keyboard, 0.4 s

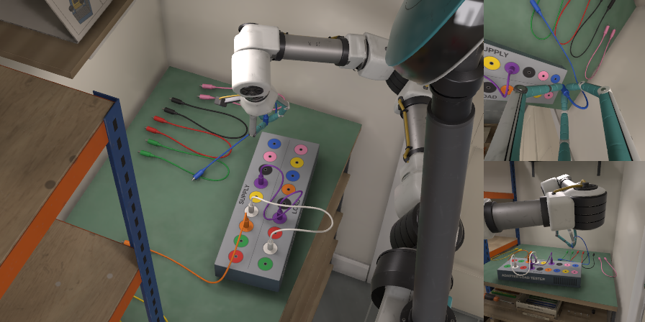R 47 1320 1142, 12 92 38, 37 -40 84, 8, tips 0 -11 197, 8 5 197, -9 5 197. Base. Camera 1486, -1 79 61, 100 1 0

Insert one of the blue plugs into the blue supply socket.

> d13 f46 w7
